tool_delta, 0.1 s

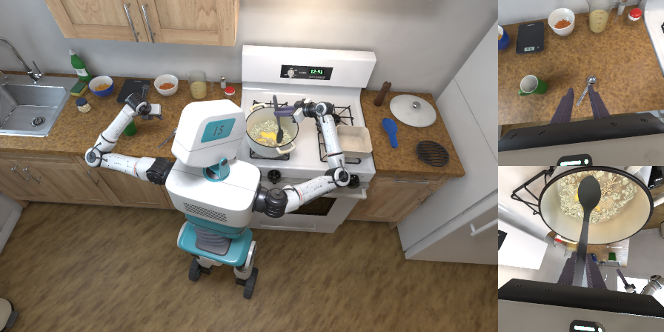R 168 1045 1025, -69 55 47, -56 0 -83, 23. L -443 1085 1014, 1 87 50, 100 0 -3, 36. Base. Camera 2216, 2 83 56, 100 -2 0

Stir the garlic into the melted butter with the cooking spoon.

R519515466500500500479 L500500500500500500500 B500500500
